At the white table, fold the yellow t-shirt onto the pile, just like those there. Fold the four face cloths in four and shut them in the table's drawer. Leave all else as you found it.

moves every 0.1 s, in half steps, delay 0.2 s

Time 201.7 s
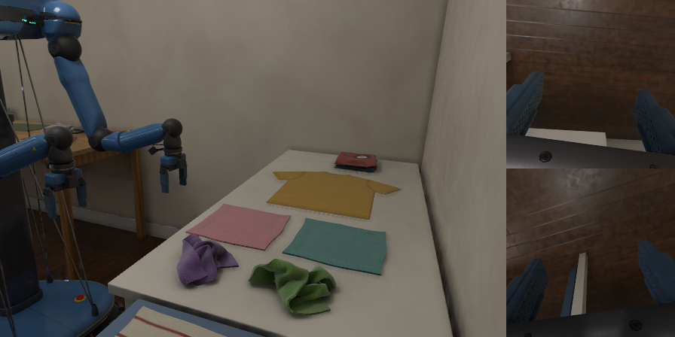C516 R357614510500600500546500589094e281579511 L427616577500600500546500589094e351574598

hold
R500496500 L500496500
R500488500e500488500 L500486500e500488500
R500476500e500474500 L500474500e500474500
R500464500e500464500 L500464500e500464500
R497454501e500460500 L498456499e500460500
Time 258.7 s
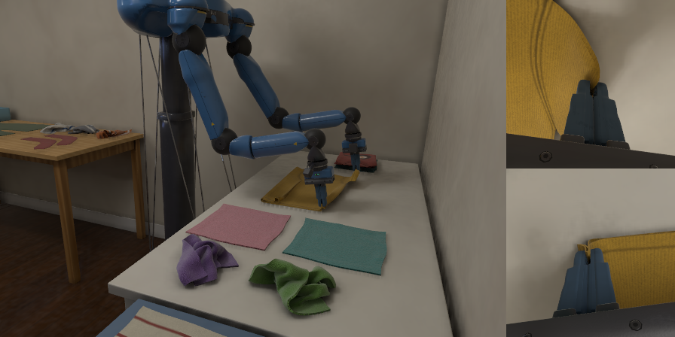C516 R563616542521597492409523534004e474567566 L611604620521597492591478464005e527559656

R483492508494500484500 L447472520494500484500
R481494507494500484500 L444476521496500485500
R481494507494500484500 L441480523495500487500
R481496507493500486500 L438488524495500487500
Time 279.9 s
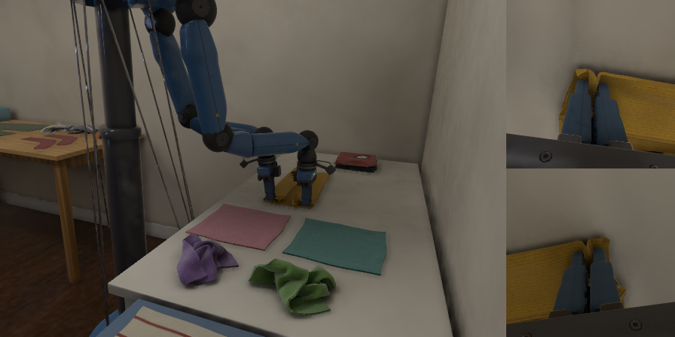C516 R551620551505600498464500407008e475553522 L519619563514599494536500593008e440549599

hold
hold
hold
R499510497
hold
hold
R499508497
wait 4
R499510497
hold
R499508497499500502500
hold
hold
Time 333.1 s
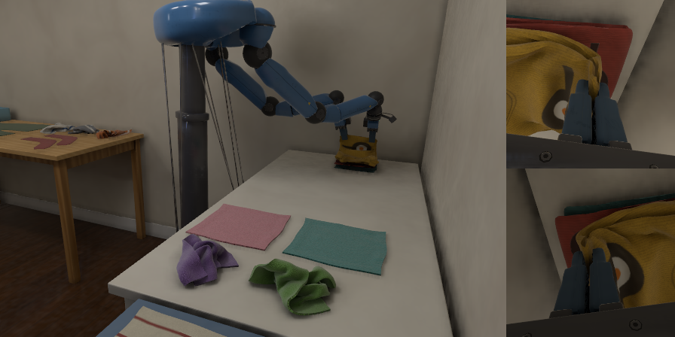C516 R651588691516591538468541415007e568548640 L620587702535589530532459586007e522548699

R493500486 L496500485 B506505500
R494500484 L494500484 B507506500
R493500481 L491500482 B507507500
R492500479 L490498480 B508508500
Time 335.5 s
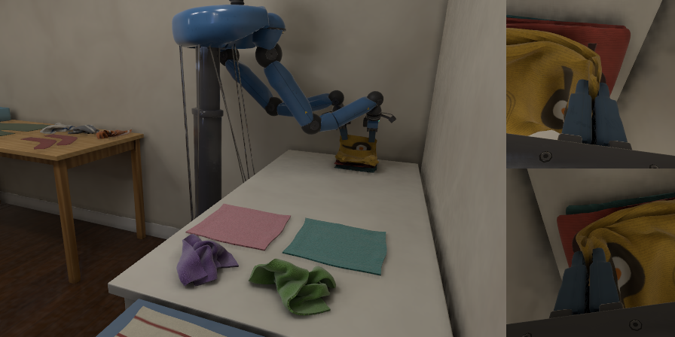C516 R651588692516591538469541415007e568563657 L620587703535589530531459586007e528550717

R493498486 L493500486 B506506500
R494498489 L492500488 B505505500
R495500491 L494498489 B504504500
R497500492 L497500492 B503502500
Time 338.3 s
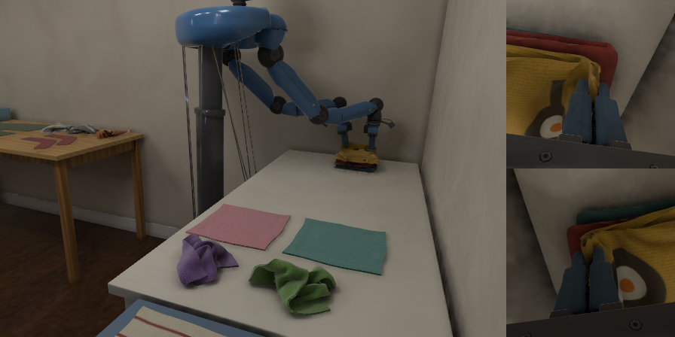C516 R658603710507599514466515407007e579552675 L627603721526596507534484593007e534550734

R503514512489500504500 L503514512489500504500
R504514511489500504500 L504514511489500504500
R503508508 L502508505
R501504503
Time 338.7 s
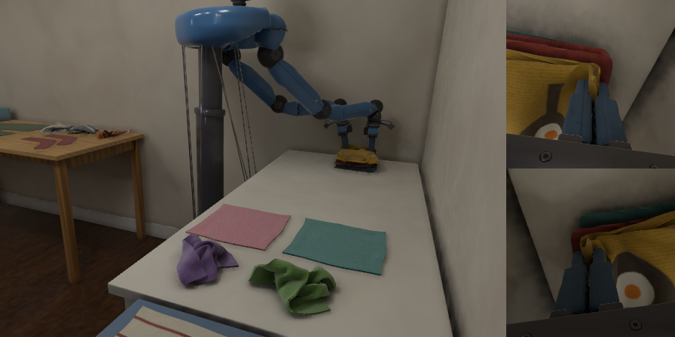C516 R659606713504600506466507406008e583547679 L628606724523597499534493594007e536549738

hold
hold
hold
hold
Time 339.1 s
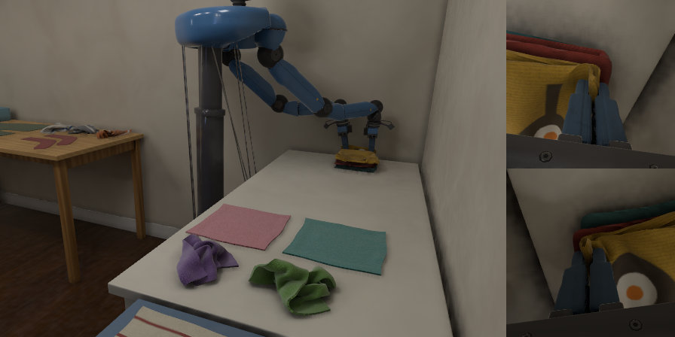C516 R659606713504600505466506406008e583546680 L628606724523597498534494594007e536549738

R503508503500498500500 L502504505
R504510506500498500512 L504508511499500502513
R505508509503500499500 L504506511502500501500
R504506511505500498520 L504502511505500498521
R504504511505500498500 L505504509505500498500
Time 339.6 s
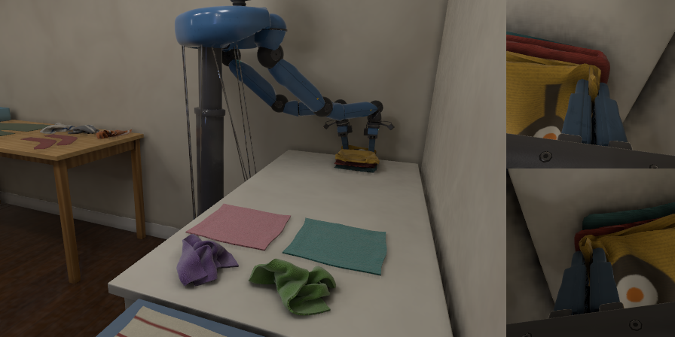C516 R659607714504600505466506406008e584545680 L629607725522597498534494594007e537548738

R503502508505500498500 L503502508505500498500
L502500505
hold
R502502505505500498500 L503498503503500499500
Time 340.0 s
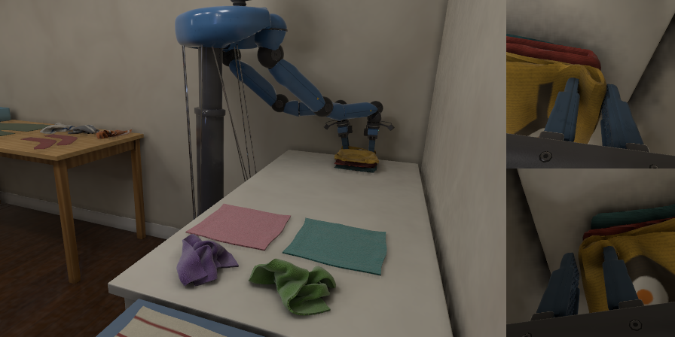C516 R660608716505600508467509406028e583545680 L629607727524597502534490594028e537548738

R504502511508500497500 L505500509507500499500
R506500511510500498500 L506500511508500497497
R506500511510500498500 L505500513508500497509
R505502513508500497500 L503500512508500497500
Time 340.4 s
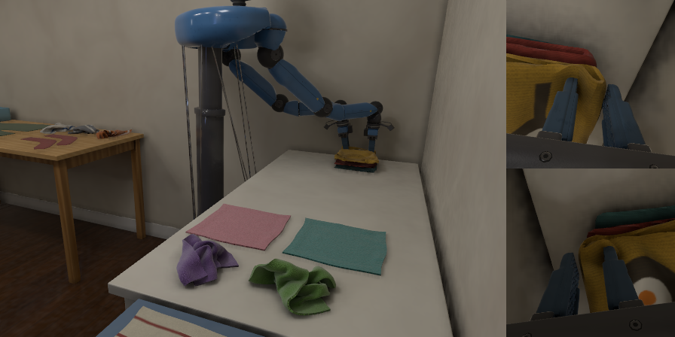C516 R661607717507599512467513407028e583546680 L630607728525597505534487593028e537548738

R503498512508500497500 L503496512509500495503
R501484507508500497500 L501484507508500497500
R500470500508500497503 L502468501507500499500
R500462496508500497500 L500460496505500498500
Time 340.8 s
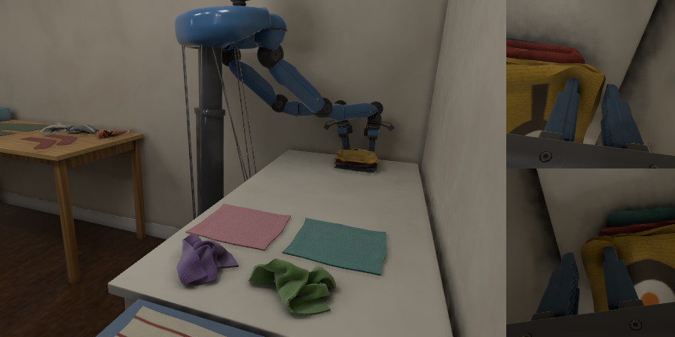C516 R661607720508598518467519408028e582547679 L631606731527596511533480592028e536549738

R497460492508500497507 L497458492506500496506
R488458474508500497500 L488460473511500496500
R482458454511500496505 L482460452512500497505
R478462443512500497500 L478460443512500497500
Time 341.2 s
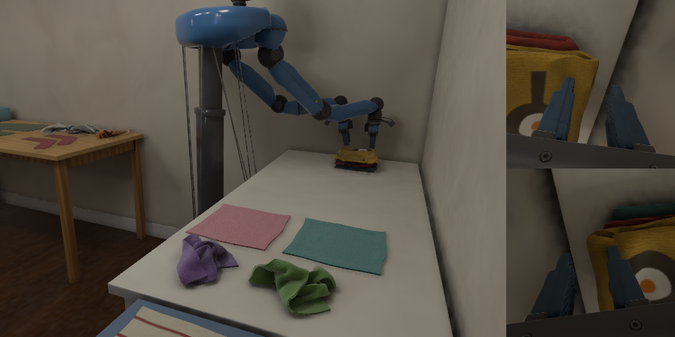C516 R661598719511597523467526409035e580551676 L630598730529594515533475591034e535549735

R477462441512500497510 L477462441511500494510
R478468439511500496500 L475470440511498496500
R476476438508500497510 L475476440510498498510
R475478440508500497500 L478476439508500497500
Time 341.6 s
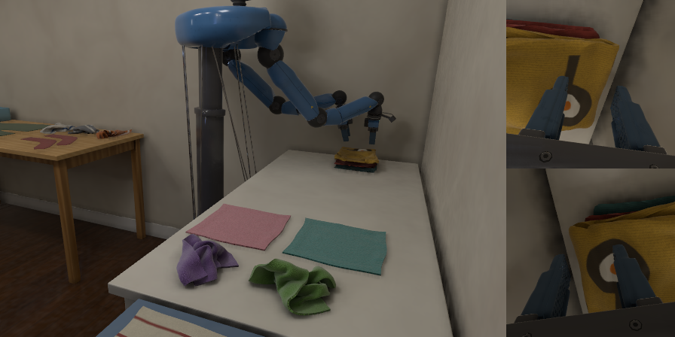C516 R656590706514594532468535412050e573559667 L626589717532592524532466588049e532550727

R478480443508498497500 L478478443508500497500
R485488465 L485486465
L494496489
hold
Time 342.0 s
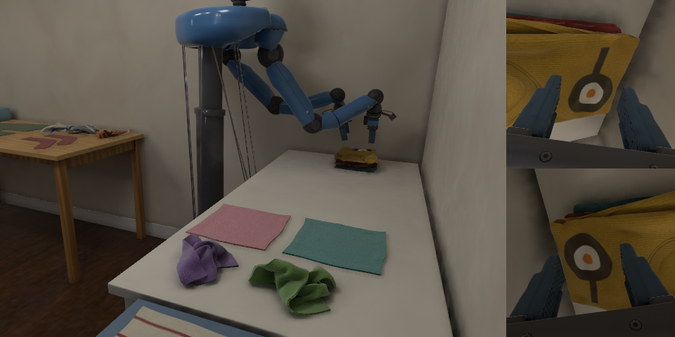C516 R651585693516591538470541414060e569563660 L621584704534589530531459586060e530549720

hold
R500500500
hold
hold
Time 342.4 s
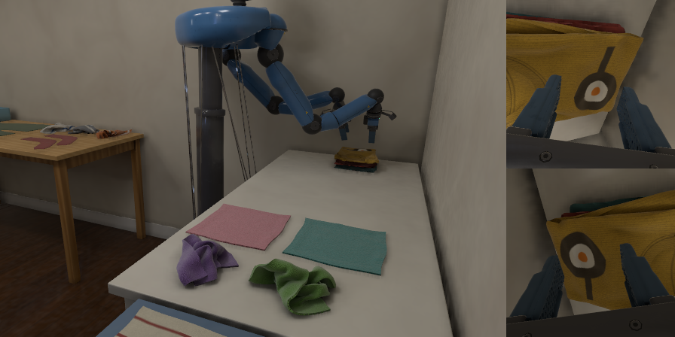C516 R651585693516591538470541414060e569563660 L620584704534589530531459586060e530549720

R498500495
hold
hold
hold
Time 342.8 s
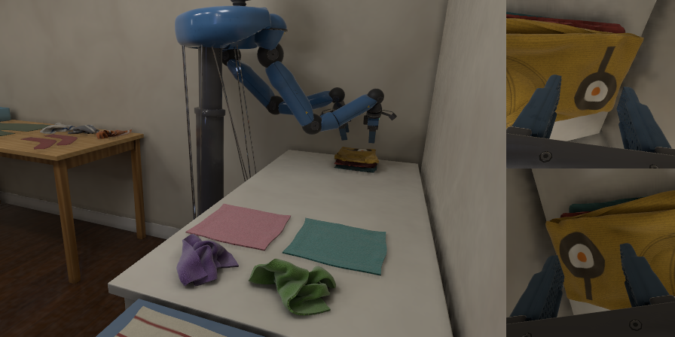C516 R651585692516591538470541414060e569563660 L620584704534589530531459586060e530549720

hold
R500496500 L500496500
R500484500e500486500 L500486500e500488500
R500470500e500470500 L500470500e500470500
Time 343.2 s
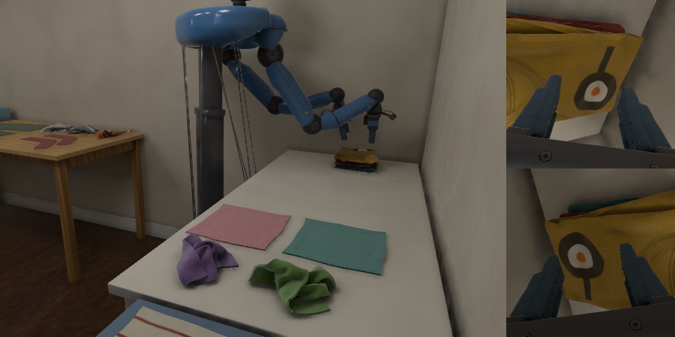C516 R651585692516591538470541414060e569563660 L620584704534589530531459586060e530549720

R500456500e500460500 L500456500e500460500
R497448501e503458499 L498448499e500458500
R497452501e502458501 L498452499e500460500
R500460500e500460500 L500460500e500460500
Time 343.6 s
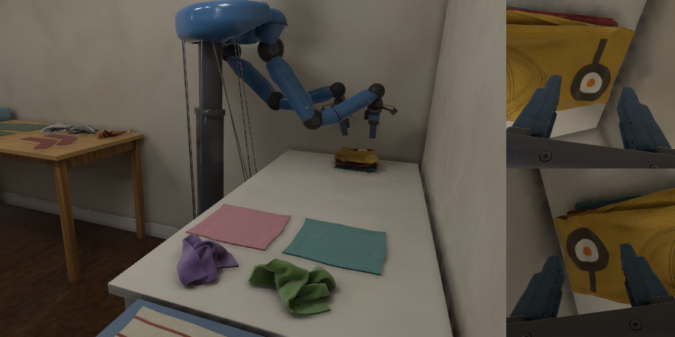C516 R651577692516591538470541414060e569558660 L621577704534589530531459586060e530543720

R500462500e500460500 L500464500e500462500
R500462500e498462499 L500462500e499462502
R500470500e496464498 L500470500e497464501
R498484499e495474497 L497484501e497476501
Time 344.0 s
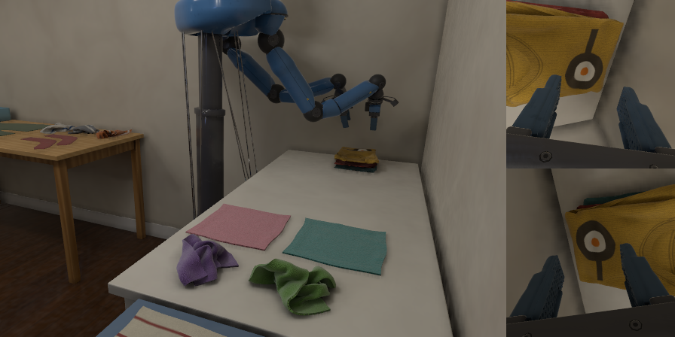C516 R651567692516591538470541414060e570546660 L621566704534589530531459586060e530532720

hold
R500500500 L500500500
hold
hold
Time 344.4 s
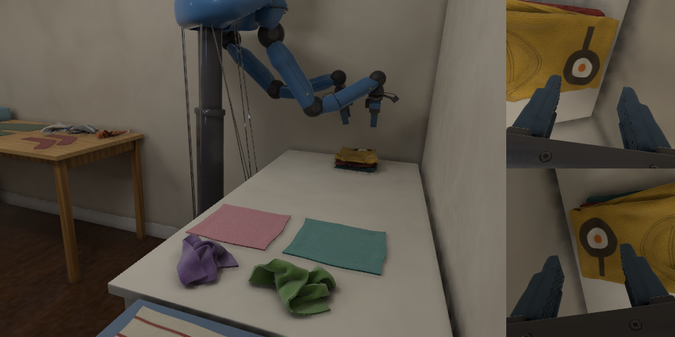C516 R651565692516591538470541414060e569543660 L620565704534589530531459586060e530529720

hold
B494499500
B481497500
B465494500
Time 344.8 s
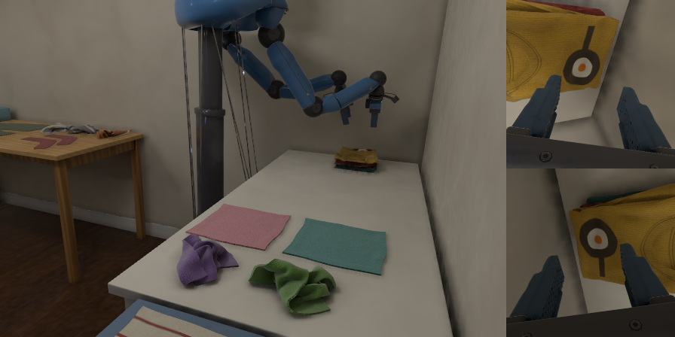C516 R651565692516591537470540414060e569543659 L620565704534589530531460586060e529529719

B453492499
B447491499
B446491499
B451492500
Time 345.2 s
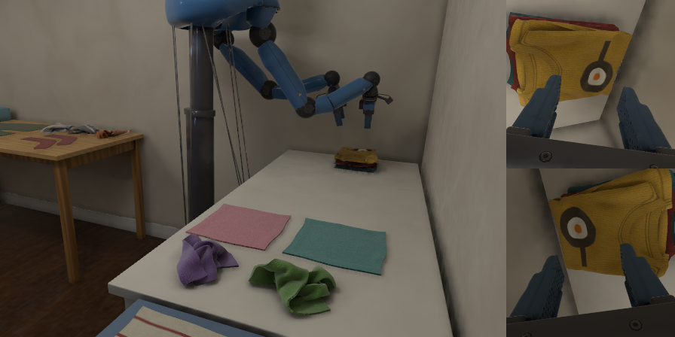C516 R635565680516591537470540414060e553543648 L605565692534589530531460586060e514529708

B462494500
B477496500
B491498500
B499498499
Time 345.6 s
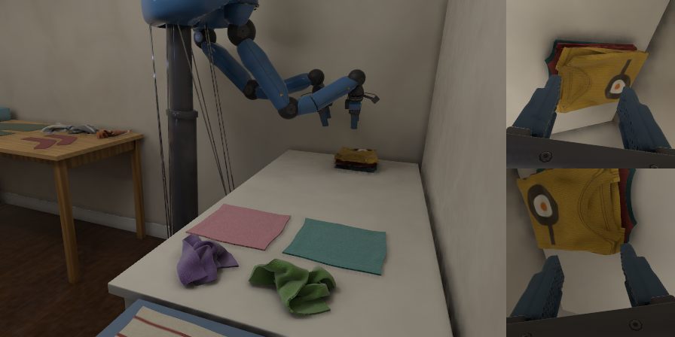C516 R619564668516591538470541414060e538543637 L589564680534589530531459586060e500529697

B499496495
B495493492
B491489489
B489486485
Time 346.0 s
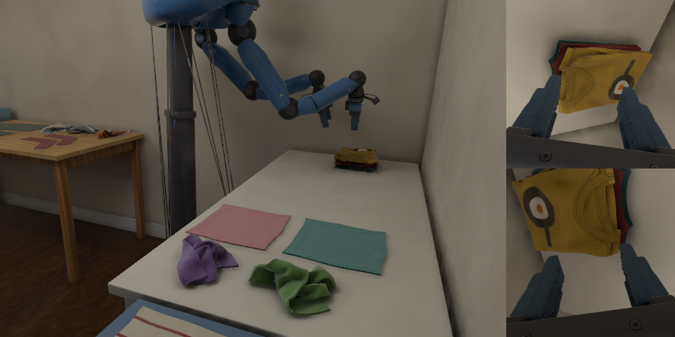C516 R621566666516592537468540414060e538543634 L591565678534589529532460586060e500529694

B486483482
B485481479
B483478477
B482476474
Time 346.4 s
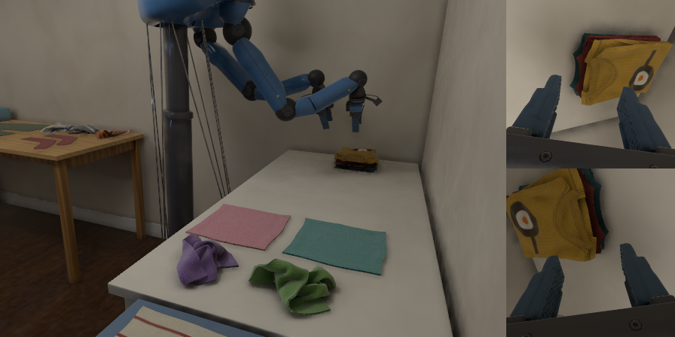C516 R618565646518591536464541416060e534543620 L588564660536589528537459584060e499529682

B480474472
B479472469
B477469467
B475468465
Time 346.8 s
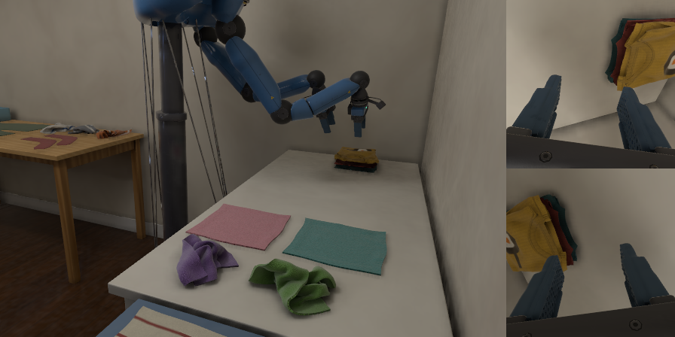C516 R613565617521591534457540420060e527543598 L585565634538589524544460580060e498529663

B473466464
B473465462
B472464461
B471463460
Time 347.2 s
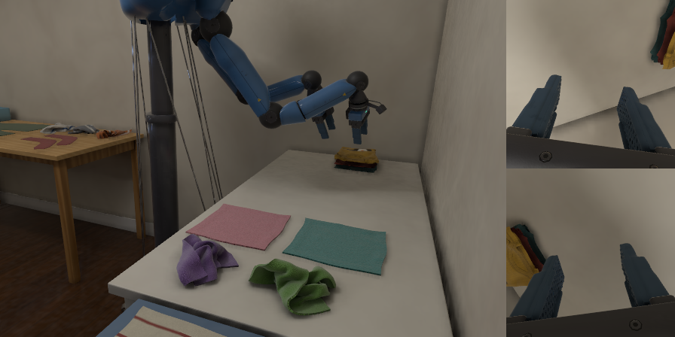C516 R602565580525591532448541425060e514543571 L576564599540589520553459575060e493529639

B470462459
B470462458
B470462458
B470462458
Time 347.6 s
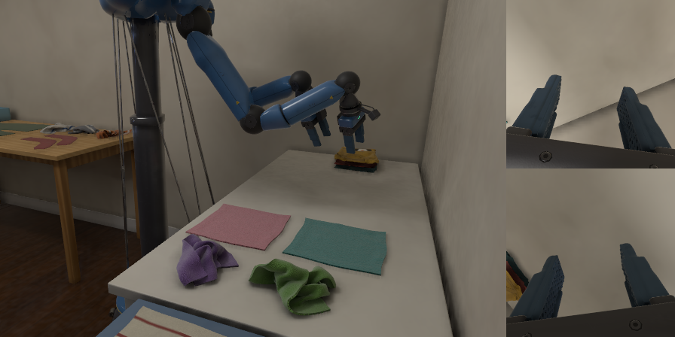C516 R584565539529591529439541432060e496543542 L561564562543589515562459567060e484529612

B470462458
B471463459
B472463460
B472464461
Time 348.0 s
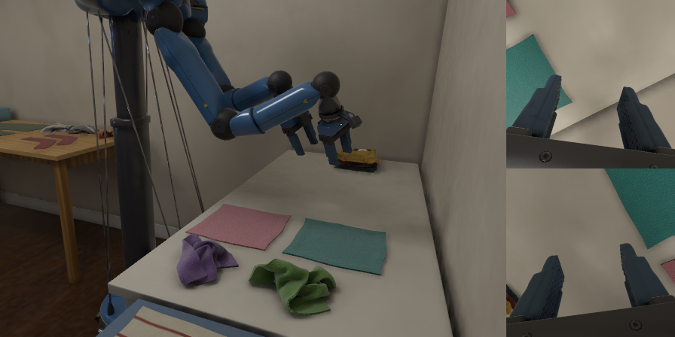C516 R562565501533591525430541441060e475543515 L541564527544589509570459559060e471529586

B473465463
B474467464
B476468465
B477470467
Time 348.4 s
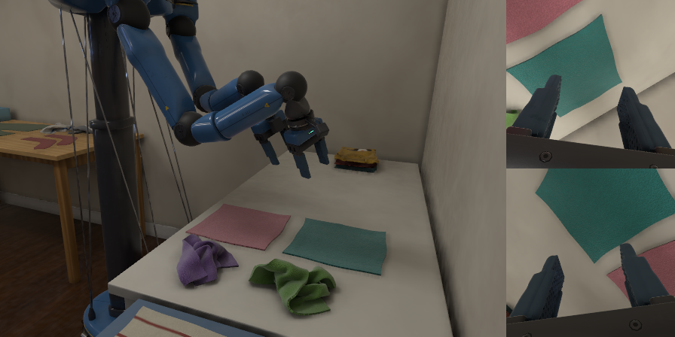C516 R537565469535591521424541450060e452543493 L519564497545589504576459550060e457529564

B479472470
B480475473
B482477475
B484479477
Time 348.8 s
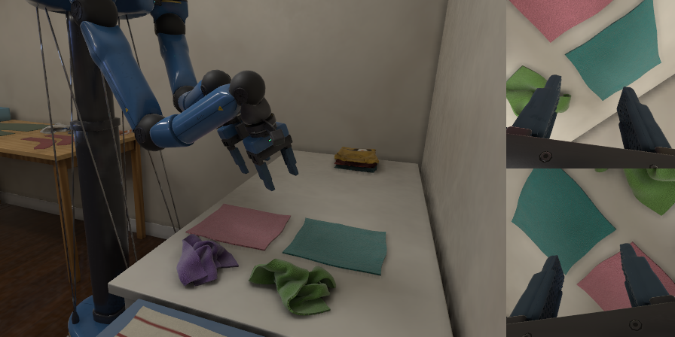C516 R514565446537591517419541457060e432543478 L499564475545589500581459543060e444529548

B487482480
B489484484
B491487487
B493490490
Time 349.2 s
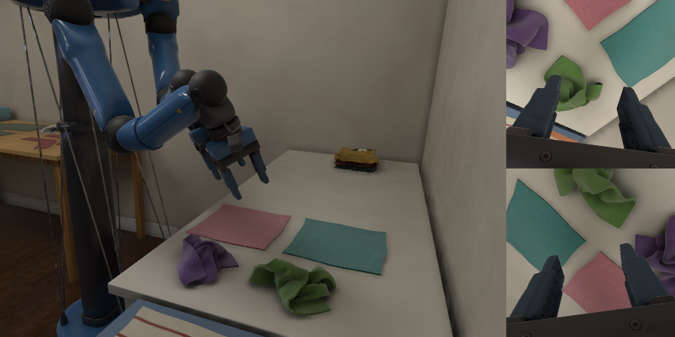C516 R498565432538591515417541462060e418543469 L485564462545589497583459538060e434529538

B495494492
B497496496
hold
hold
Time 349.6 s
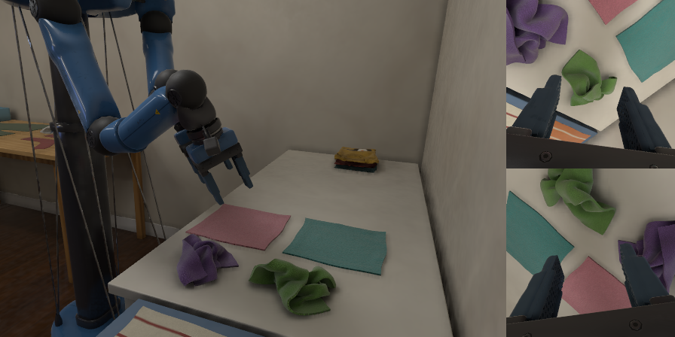C516 R491565427538591514416541464060e413543465 L479564457545589496584459535060e430529535

hold
hold
hold
hold
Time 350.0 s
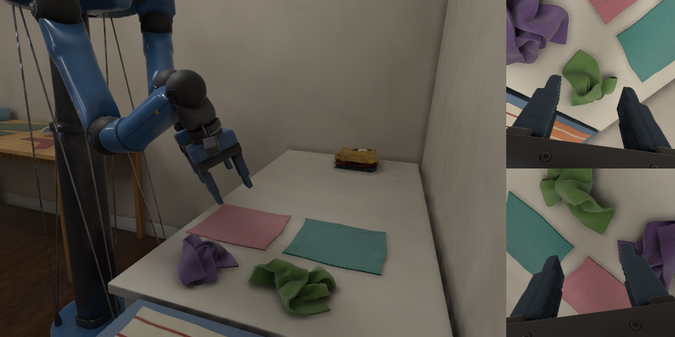C516 R492565427538591514416541464060e413543466 L480564457545589495584459536060e431529535

R509508515497510505496 L525510527501508507496
R519520531497520512492 L554522556505516513492
R524524538496522514500 L565526570506518516500
R524524538496522514496 L564524567506518516488
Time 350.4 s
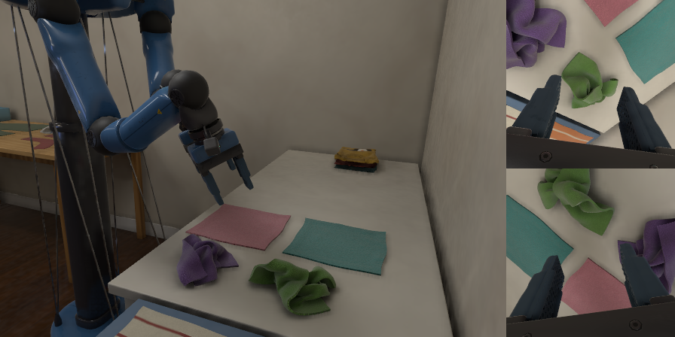C516 R493567430535593510412537470052e414544468 L485567463540591495588463530060e434532539

R523524537496524514500 L562524566506518516500
R520522533496524514496 L558524564506516516496
R518520533496522514500 L557524562504516515500
R520522533496522514496 L559524563504518515496
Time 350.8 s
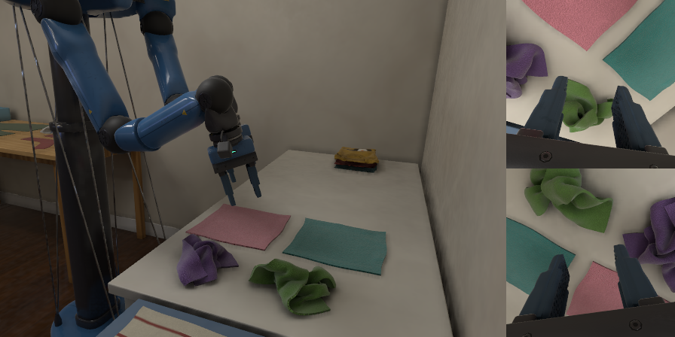C516 R499573438526597501404526486044e418543474 L499572478527596494595474516044e443536547

R521524536496522514500 L560524565506518516500
R520524538498522514500 L559526567507518514500
R516536547501522512500 L549538566506520511500
R509550557503522508500 L536550565505522509500
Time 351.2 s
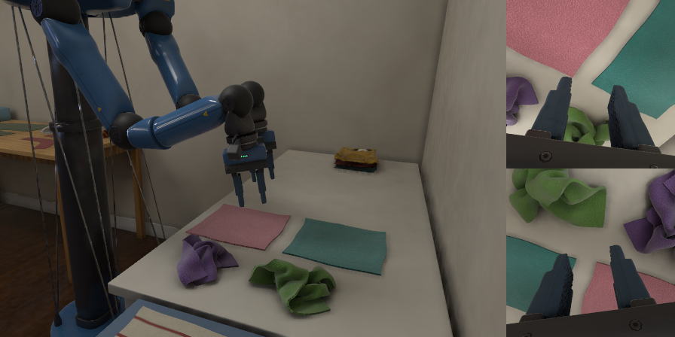C516 R503578446515599495401515502040e423541478 L512578492515599495599485501040e451536554

R503554561505520509500 L529554566506522507500
R502554563505520509497 L529554566506524507497
R506554562506522507500 L529554566505524509500
R506556562506522507500 L531556567505524509500
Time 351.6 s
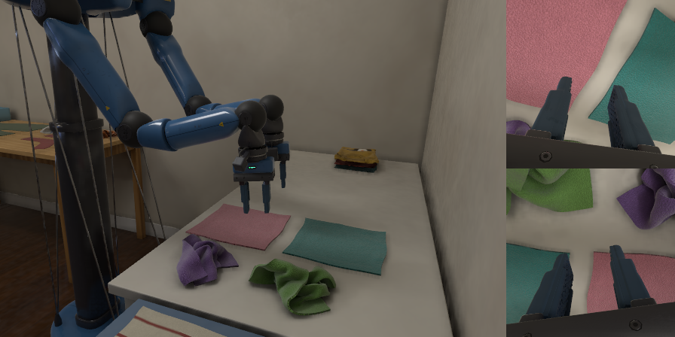C516 R505590459507600496402508519040e425542483 L520590507507600496598492483040e455537561

R508554563505520509500 L532556565506524507500
R506550558505518509500 L529550562506522507500
R504530535503512503500 L517528539503512503500
hold
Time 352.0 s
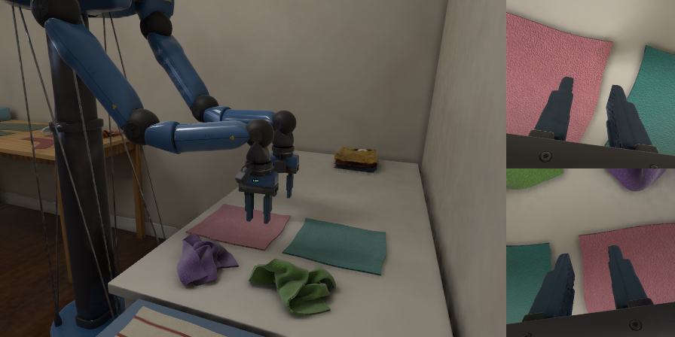C516 R506602473500600499406500534037e428540488 L527602522500600500594500466037e460537566

R497498501 L498498499
hold
R498504499 L498502499
R502524501502500501500 L500524500
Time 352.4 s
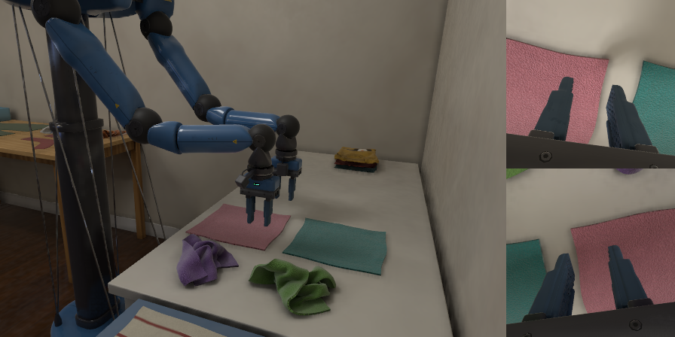C516 R506603474500600499407500536037e428540489 L527603523500600500593500464037e461537567

R502546501 L502548501
R501556498 L503558499500502500500
R499554497 L500554500
R500532500 L498530499
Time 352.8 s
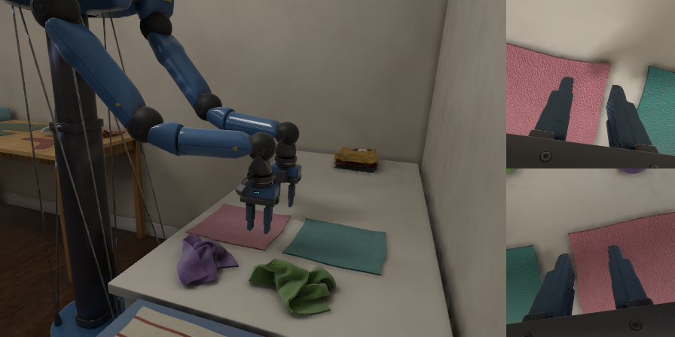C516 R506612474500600500407500536037e429539488 L528612523500600500593500464037e463535565

L498508499
hold
hold
hold
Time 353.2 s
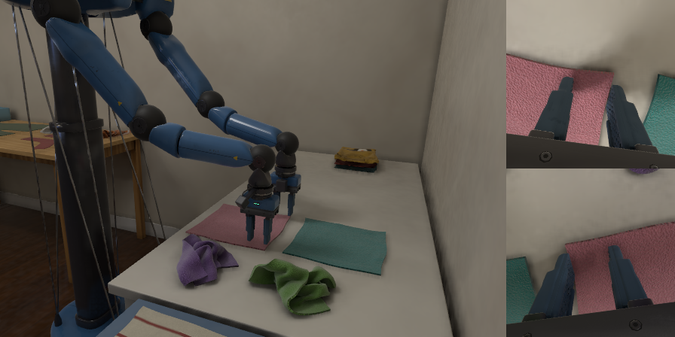C516 R506616474500600500407500536037e430538488 L527616523500600500593500464037e464533565

hold
R503500499
hold
R502500501
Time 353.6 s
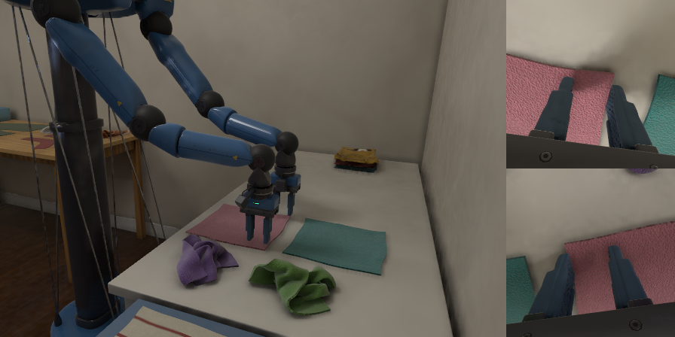C516 R507616474500600500407500536037e430538488 L527616523500600500593500464037e463534565

hold
hold
hold
R497508501 L500506500
R495522502 L497518501
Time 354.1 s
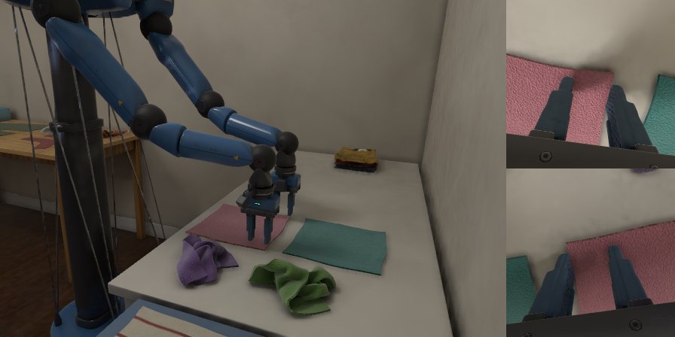C516 R507616474500600500407500536037e431538488 L527616523500600500593500464037e463534565

R497524503 L497514501
R499514502 L500502500
R500508500 L500498500
L500502500
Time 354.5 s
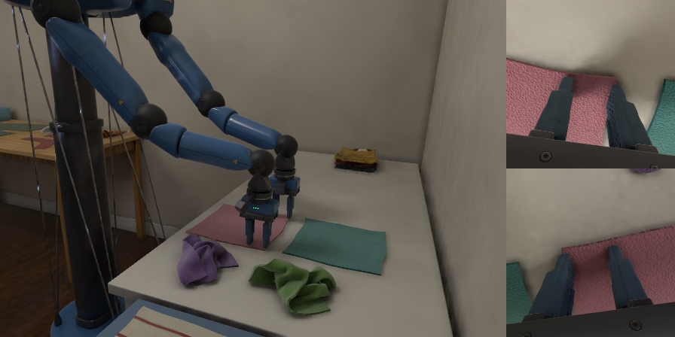C516 R506620474500600500407500536037e431537488 L527619523500600500593500464037e464533564

L500506500
L503508499
R500506500502500501490 L503506499500500500492
hold
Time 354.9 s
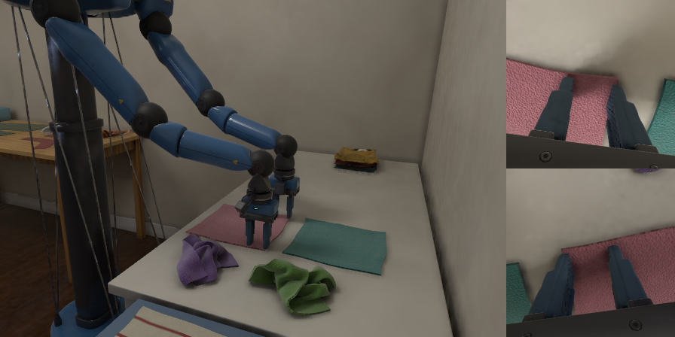C516 R506620474500600500407500536037e432537488 L527619523500600500593500464037e465532564

L500504500
L500506500
hold
L500506500
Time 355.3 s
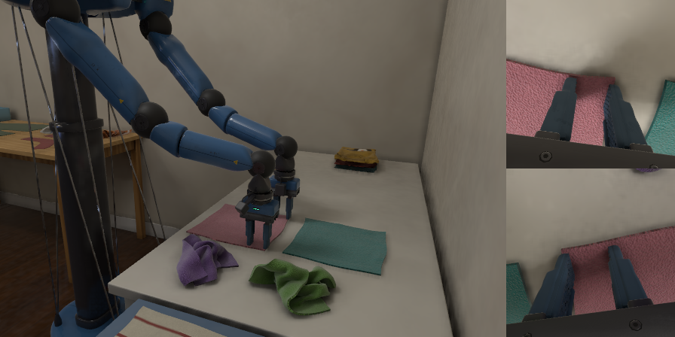C516 R506620474500600501407499536033e432536487 L527620523500600500593500464029e465532564

hold
hold
R498506499500500500490 L500504500502500501490
R498506499500500500490 L500506500
L500506500500500500500
